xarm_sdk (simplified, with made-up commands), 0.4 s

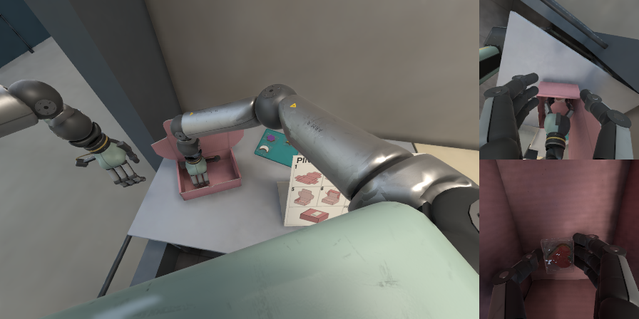R 543 29 22, 5 0 -100, -100 1 -5, 48, tips 0 -34 145, 23 30 147, 0 31 147, -23 31 146. L 532 229 188, -1 -17 -98, 100 -1 -1, 67, tips 0 44 145, 23 -41 147, 0 -41 147, -23 -41 147. Base. Head -17 56. Camera 124 -19 734, 53 -17 -83, -30 -96 0
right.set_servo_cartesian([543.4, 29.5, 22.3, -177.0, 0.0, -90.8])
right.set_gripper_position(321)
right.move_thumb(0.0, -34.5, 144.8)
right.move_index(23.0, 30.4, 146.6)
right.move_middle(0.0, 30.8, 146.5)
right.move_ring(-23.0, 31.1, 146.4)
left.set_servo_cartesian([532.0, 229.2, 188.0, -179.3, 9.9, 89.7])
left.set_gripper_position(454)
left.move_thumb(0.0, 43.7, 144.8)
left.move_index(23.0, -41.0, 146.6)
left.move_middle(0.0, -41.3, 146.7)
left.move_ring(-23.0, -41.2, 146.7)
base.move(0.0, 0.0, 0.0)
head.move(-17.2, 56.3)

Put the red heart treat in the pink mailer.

right.set_servo_cartesian([543.9, 29.1, 22.3, -176.9, 0.1, -90.7])
right.set_gripper_position(311)
right.move_thumb(0.0, -35.5, 144.8)
right.move_index(23.0, 31.3, 146.6)
right.move_middle(0.0, 31.8, 146.5)
right.move_ring(-23.0, 32.0, 146.4)
left.set_servo_cartesian([532.1, 229.0, 188.0, -179.3, 9.8, 89.7])
left.set_gripper_position(456)
left.move_thumb(0.0, 43.9, 144.8)
left.move_index(23.0, -41.1, 146.6)
left.move_middle(0.0, -41.7, 146.7)
left.move_ring(-23.0, -41.3, 146.8)
base.move(-0.1, 0.1, 0.0)
head.move(-17.1, 56.4)
